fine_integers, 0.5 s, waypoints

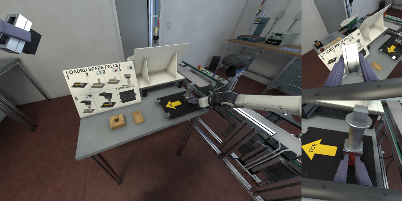R 659 -333 54, 73 24 -64, 31 -95 0, 19. L 466 296 481, 77 -28 -57, -34 -94 0, 40. Base. Head -5 41. Camera 154 -7 521, 75 -6 -66, -8 -100 0
65908,-33272,5375,-26954,-4272,-12632,1850,46627,29609,48081,26133,-4558,13617,3978,0,0,0,-802,7201

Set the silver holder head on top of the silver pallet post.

65297,-33512,6069,-26905,-4295,-12770,4550,46599,29604,48145,26117,-4556,13642,2972,-4,-1,-1,-802,7201
